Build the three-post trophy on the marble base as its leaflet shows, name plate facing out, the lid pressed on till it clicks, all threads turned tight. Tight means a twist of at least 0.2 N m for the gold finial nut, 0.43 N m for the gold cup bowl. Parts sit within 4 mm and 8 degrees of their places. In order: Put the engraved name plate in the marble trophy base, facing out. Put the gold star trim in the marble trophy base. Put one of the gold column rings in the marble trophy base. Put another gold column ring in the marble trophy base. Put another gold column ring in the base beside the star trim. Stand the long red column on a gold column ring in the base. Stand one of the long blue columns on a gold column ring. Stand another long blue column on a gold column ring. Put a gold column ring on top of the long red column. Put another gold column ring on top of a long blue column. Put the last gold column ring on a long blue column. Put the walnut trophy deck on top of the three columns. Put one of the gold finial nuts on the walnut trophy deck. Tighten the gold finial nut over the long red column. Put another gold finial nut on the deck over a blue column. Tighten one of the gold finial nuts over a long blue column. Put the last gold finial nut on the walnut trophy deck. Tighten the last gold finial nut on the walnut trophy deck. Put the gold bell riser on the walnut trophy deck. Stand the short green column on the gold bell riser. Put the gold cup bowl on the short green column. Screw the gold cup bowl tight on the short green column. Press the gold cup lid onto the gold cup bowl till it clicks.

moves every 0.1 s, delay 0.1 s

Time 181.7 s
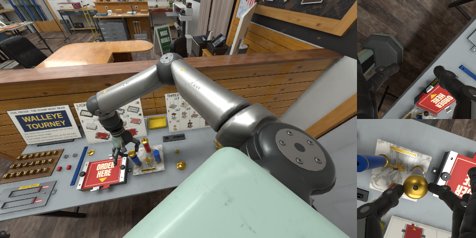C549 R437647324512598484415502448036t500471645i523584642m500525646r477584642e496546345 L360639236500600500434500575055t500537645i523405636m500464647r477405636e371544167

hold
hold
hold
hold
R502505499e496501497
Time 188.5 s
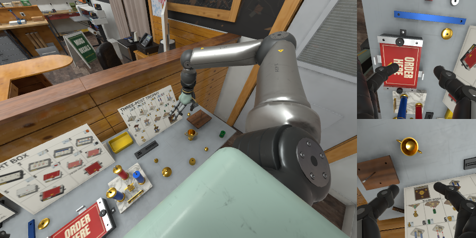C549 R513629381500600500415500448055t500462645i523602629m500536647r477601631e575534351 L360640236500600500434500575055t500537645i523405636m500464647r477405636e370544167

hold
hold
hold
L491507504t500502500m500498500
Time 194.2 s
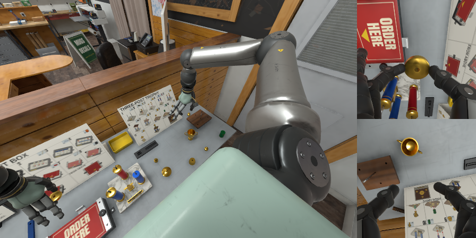C549 R513629381500600500415500448055t500462645i523602629m500536647r477601631e575534351 L382639276500600500435500576036t500528644i523419644m500475646r477412640e366539211

L558494527500466499500e513491548
L559496527500464499500e515496548
L558498525500464499500e521493550
L559499526500464500500e525495552
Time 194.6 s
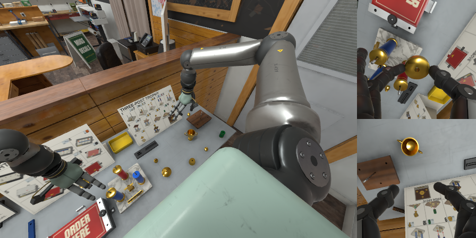C549 R513629381500600500415500448055t500462645i523602629m500536647r477601631e574534351 L404637286500600500408500540036t500528644i523419644m500475646r477412640e371537227

L559500526500465500500e528503551
L558501524501469500500e532501548
L556501523501472499500e536499545
L544501516500479499500e529502533
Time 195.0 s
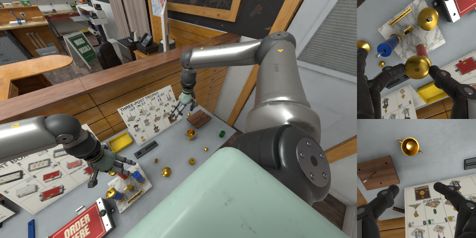C549 R513629381500600500415500448055t500462645i523602629m500536647r477601631e574534350 L434637299500600500401500484036t500528644i523419644m500475646r477412640e388535254

L531501509500486499500
L515500503501493500500
hold
hold
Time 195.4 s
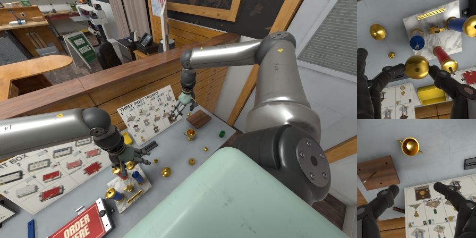C549 R512629380500600500415500448055t500462645i523602629m500536647r477601631e574534350 L445638303500600500406500467036t500528644i523419644m500475646r477412640e392536259

L499499499
L501500498
L504504491
L505508485499500500500
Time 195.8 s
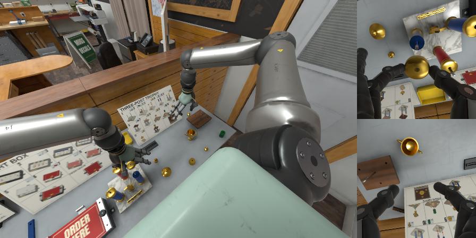C549 R512629381500600500415500448055t500462645i523602629m500536647r477601631e574534350 L445638303500600500406500467036t500528644i523419644m500475646r477412640e393536260

L504510486
L502510491
L501506495
hold
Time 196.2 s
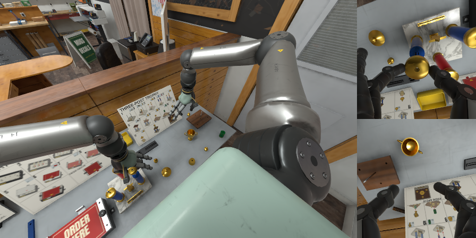C549 R512629381500600500415500448055t500462645i523602629m500536647r477601631e574534350 L447643298500600499406500467036t500528644i523419644m500475646r477412640e392540260

hold
hold
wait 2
L499500497
hold
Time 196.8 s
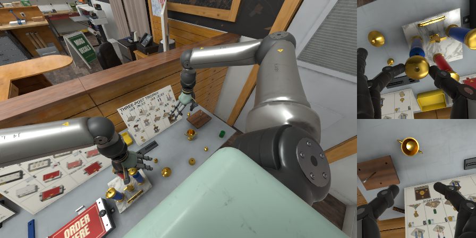C549 R512629381500600500415500448055t500463645i523602629m500536647r477601631e574534350 L447643298500600499406500467036t500528644i523419644m500475646r477412640e392540260

hold
hold
hold
L501500499499500500500
L501501499
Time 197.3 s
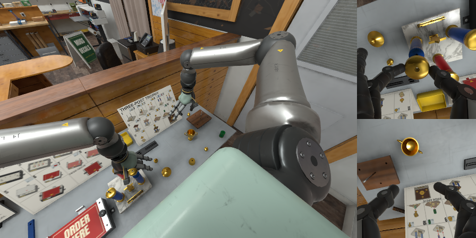C549 R512629381500600500415500448055t500462645i523602629m500536647r477601631e574534350 L447643298500600499406500467036t500528644i523419644m500475646r477412640e392540260

L500503499
L500504498
L500504498
L500504498
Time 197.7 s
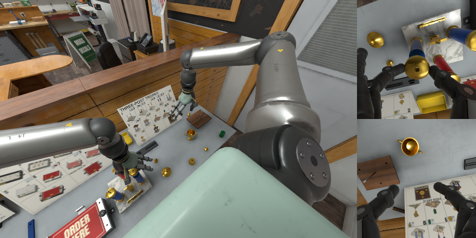C549 R512629381500600500415500448055t500462645i523602629m500536647r477601631e574534350 L447645298500600498406500467036t500528644i523419644m500475646r477412640e393541260

L500504499
L500504499
L500504498
L500504498
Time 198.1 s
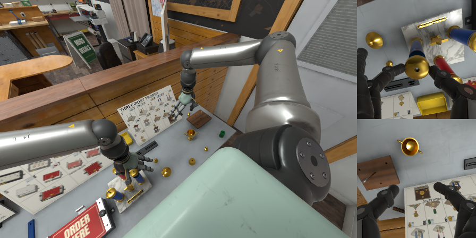C549 R512629381500600500415500448055t500462645i523602629m500536647r477601631e574534350 L447647298500600498406500467036t500528644i523419644m500475646r477412640e393543261

L500504498
L500503499
hold
hold
